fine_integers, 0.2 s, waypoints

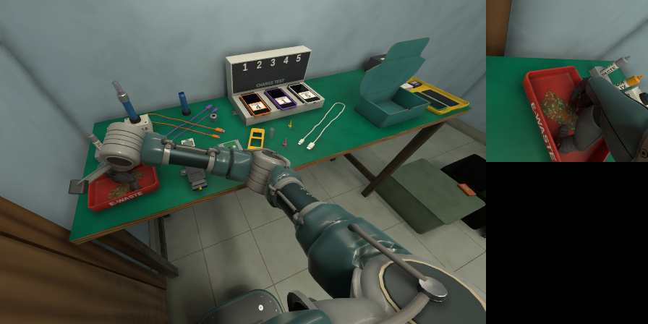R 519 188 1, -1 1 -100, 72 70 0, 29, tips 15 16 107, 16 77 108, 7 43 70, -10 41 62, -22 40 57. Camera 126 -28 454, 60 -23 -76, -35 -94 0
51859,18823,120,-12191,-28798,-115,2899,1540,1628,10686,1606,7728,10814,652,4327,7014,-1026,4083,6226,-2203,4024,5651

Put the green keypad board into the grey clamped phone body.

51858,18822,141,-12191,-28798,-117,2959,1489,1621,10685,1587,7792,10817,651,4325,7435,-1026,4085,6457,-2105,3927,5903
